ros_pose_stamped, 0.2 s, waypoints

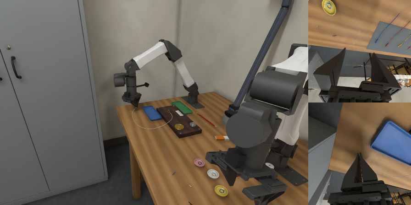R 434 -338 20, 2 3 -100, -61 79 1, 3. L 391 433 145, 27 10 -96, -5 99 9, 75. Camera 692 621 510, -33 -84 -43, -93 36 1
right_pose: {position: {x: 0.4337, y: -0.3380, z: 0.0204}, orientation: {x: -0.324, y: 0.946, z: 0.010, w: 0.012}}
right_gripper: {position: 0.0028}
left_pose: {position: {x: 0.3912, y: 0.4332, z: 0.1447}, orientation: {x: -0.016, y: 0.989, z: 0.048, w: 0.139}}
left_gripper: {position: 0.0750}

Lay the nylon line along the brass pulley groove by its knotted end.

right_pose: {position: {x: 0.4356, y: -0.3352, z: 0.0551}, orientation: {x: -0.327, y: 0.944, z: 0.001, w: 0.037}}
right_gripper: {position: 0.0000}
left_pose: {position: {x: 0.3912, y: 0.4331, z: 0.1447}, orientation: {x: -0.017, y: 0.989, z: 0.048, w: 0.139}}
